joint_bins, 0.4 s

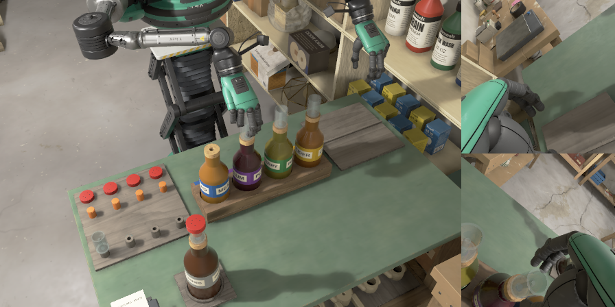R joints 97 29 -87 86 65 -76 58, 585 -62 267, -5 -1 -100, 100 3 -5, 44, tips 15 17 125, 24 76 126, 6 76 126, -10 40 66, -22 39 60. L joints 99 76 -92 107 -109 64 -140, 521 342 257, 0 -1 -100, -100 -7 0, 53, tips 15 -13 124, 24 -80 126, 7 -81 125, -10 -40 66, -22 -40 59. Torso joints 341. Base. Camera 1367 -437 1043, -65 27 -71, 41 91 -3

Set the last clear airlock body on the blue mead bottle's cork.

133 134 132 128 132 122 123 117 128 128 128 128 128 128 128 128 128 128 128 128 128 128 128 128 128 128 128 128 128 128 140 128 128 128 128 128 128 128 128 128 128 128 128 128 128 128 128 128 128 128
